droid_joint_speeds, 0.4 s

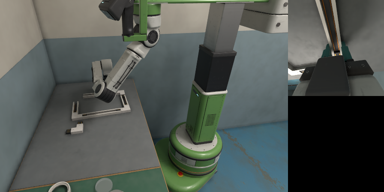R joints -25 42 99 111 -42 -100 -87, 552 -261 16, 0 0 -100, 3 -100 0, 35. Torso joints 472. Base. Camera 517 957 718, -16 -84 -52, -98 18 0

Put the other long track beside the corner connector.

[0.00, 0.00, 0.00, 0.00, 0.00, 0.00, 0.00, 0.52, 0.000, 0.000, 0.000, 0.000]
